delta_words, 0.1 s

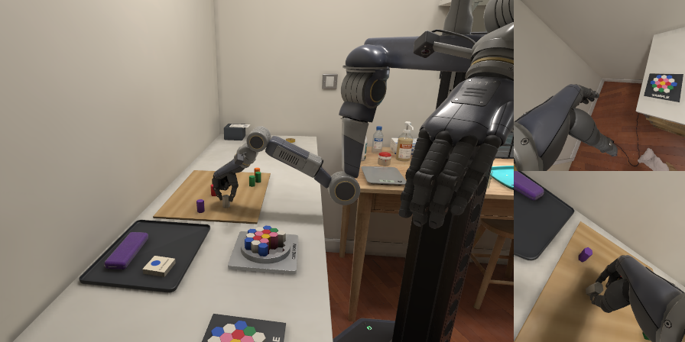R -108 477 1052, 0 100 0, -95 0 32, 9, tips 15 29 124, 16 63 125, 6 44 73, -10 40 65, -21 39 59. L 213 169 373, 0 100 0, 79 0 62, 96, tips 15 12 123, 21 -106 124, 4 -106 125, -13 -107 122, -28 -104 102. Base. Camera 522, 0 34 94, 100 1 0

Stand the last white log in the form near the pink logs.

R up 1 close 9t500511498i501491498m500500497r500500497l501500498 L right 0 tipaway 0 B500500500
